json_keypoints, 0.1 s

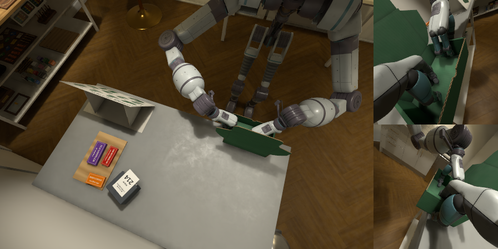R 638 -86 877, 1 15 -99, 2 99 15, 4, tips 22 47 151, 30 71 153, 6 72 153. L 645 69 873, -1 0 -100, -70 71 1, 25, tips 20 -34 153, 29 -79 154, 6 -82 154. Base. Camera 1076 -120 1893, -34 -18 -93, -36 93 -5
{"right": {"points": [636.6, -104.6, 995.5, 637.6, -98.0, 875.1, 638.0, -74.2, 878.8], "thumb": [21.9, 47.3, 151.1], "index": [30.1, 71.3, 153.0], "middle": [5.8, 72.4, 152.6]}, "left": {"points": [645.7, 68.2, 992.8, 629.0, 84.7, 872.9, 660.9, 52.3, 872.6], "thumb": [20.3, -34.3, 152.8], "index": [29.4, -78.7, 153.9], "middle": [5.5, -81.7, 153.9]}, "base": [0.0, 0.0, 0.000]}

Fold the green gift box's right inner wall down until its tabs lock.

{"right": {"points": [638.6, -88.9, 994.1, 638.6, -91.9, 873.7, 638.8, -71.9, 874.9], "thumb": [23.9, 66.0, 144.4], "index": [29.5, 61.3, 149.5], "middle": [6.1, 69.1, 151.0]}, "left": {"points": [645.7, 69.0, 982.5, 629.1, 85.3, 862.5, 661.5, 52.2, 862.5], "thumb": [21.4, -34.4, 153.7], "index": [29.5, -81.3, 154.7], "middle": [5.5, -81.8, 153.9]}}
